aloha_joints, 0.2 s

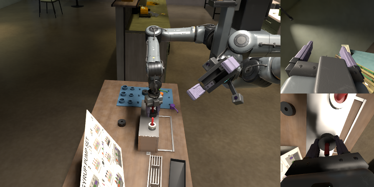R joints 89 17 -109 103 -71 -6 74, 408 -52 922, 0 0 -100, -98 -20 0, 51. L joints 20 129 -5 130 -65 -63 116, 434 585 1490, 64 74 22, 55 -25 -80, 94. Torso joints 479. Base. Camera 671 1030 1748, -14 -84 -53, -99 15 3
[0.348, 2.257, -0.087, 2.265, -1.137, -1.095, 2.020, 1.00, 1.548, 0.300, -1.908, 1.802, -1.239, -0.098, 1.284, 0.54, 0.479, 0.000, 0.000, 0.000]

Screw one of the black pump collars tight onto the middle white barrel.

[0.347, 2.257, -0.086, 2.266, -1.141, -1.095, 2.024, 1.00, 1.543, 0.303, -1.903, 1.806, -1.244, -0.103, 1.721, 0.48, 0.479, 0.000, 0.000, 0.000]
